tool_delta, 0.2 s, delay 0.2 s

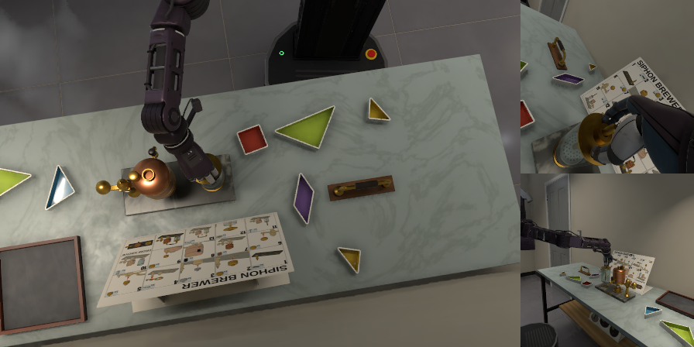R -129 1078 207, 0 100 0, 62 0 -79, 40, tips 12 13 104, 20 65 106, 5 65 106, -9 34 55, -18 32 49. Base. Camera 1266, 0 98 18, 100 0 0

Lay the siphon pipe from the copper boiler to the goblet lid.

R500500474500500500501t500500500i500500500m500500500r500500500l501500500 B500500500
